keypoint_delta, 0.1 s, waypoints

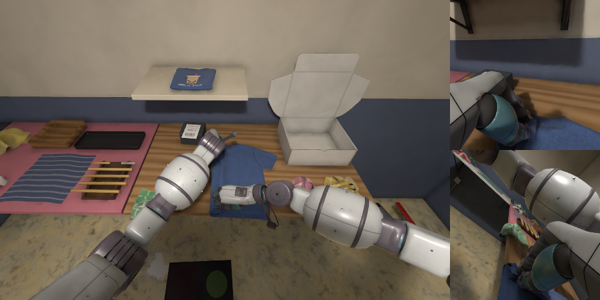R -18 688 425, -40 88 25, -89 -44 11, 0, tips 20 47 155, 30 65 155, 6 62 154. L -15 671 744, 36 87 35, 51 13 -85, 0, tips 18 -46 154, 31 -61 154, 6 -63 153. Base. Head 0 43. Camera 1505, 0 68 73, 100 0 0

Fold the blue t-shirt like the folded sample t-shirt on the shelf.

R507506500497499500497499500t501513496i499492498m501497499 L507505500499502500499502500t505480493i499510496m500503499 B500500500 E499500
